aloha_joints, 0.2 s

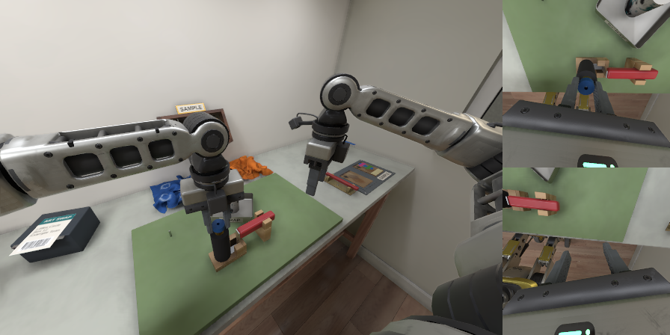R joints 101 81 -80 119 102 -107 16, 336 -351 1021, 0 0 -100, 41 -91 0, 60. L joints 100 -4 -91 83 100 -90 -101, 378 -104 968, 0 0 -100, -13 -99 0, 28. Torso joints 372. Base. Camera 119 -44 1269, 75 -42 -51, -49 -87 0
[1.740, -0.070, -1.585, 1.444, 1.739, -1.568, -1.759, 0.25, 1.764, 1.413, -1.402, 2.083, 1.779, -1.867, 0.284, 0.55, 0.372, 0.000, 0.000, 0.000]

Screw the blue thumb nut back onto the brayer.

[1.722, -0.068, -1.566, 1.446, 1.718, -1.584, -2.226, 0.20, 1.764, 1.413, -1.402, 2.083, 1.779, -1.867, 0.284, 0.55, 0.372, 0.000, 0.000, 0.000]
